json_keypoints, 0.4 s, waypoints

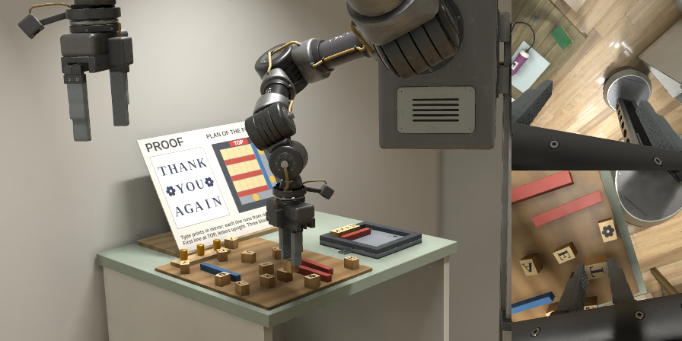R 360 -160 73, 1 0 -100, -75 66 0, 27. L 462 470 456, 0 0 -100, 0 -100 0, 110. Camera -31 1496 621, 26 -94 -21, -97 -26 -4
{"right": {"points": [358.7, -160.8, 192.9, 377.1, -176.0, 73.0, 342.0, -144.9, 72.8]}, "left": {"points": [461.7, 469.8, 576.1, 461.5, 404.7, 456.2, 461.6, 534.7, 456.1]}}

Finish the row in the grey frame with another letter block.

{"right": {"points": [326.4, -312.3, 206.7, 335.4, -317.7, 86.8, 319.6, -305.4, 86.7]}, "left": {"points": [461.2, 469.1, 576.5, 461.1, 404.0, 456.6, 461.2, 534.0, 456.5]}}
